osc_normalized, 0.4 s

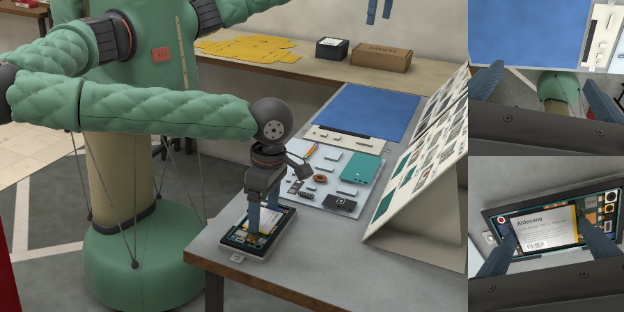R 779 -389 34, 0 0 -100, 17 -98 0, 88. L 694 315 317, 0 0 -100, 0 -100 0, 110. Camera 1212 -1102 600, -52 72 -46, 80 60 3

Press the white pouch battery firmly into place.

[0.000, -0.002, -0.002, 0.001, 0.005, -0.011, 0.25, 0.000, 0.000, 0.000, 0.000, 0.000, 0.000, -1.00]
